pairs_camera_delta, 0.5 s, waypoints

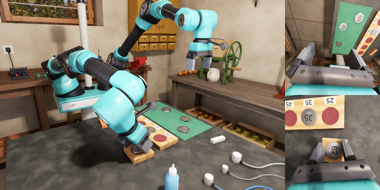R -4 158 571, 39 65 65, 69 25 -67, 49. L 252 -128 773, -1 94 34, -85 17 -51, 94. Camera 1221, 1 -94 -34

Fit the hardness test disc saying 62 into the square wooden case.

R: position x=-2 y=+3 z=+0 rotation rx=-1.9 ry=-0.7 rz=+1.8 grip=-11 | L: position x=+0 y=+0 z=+0
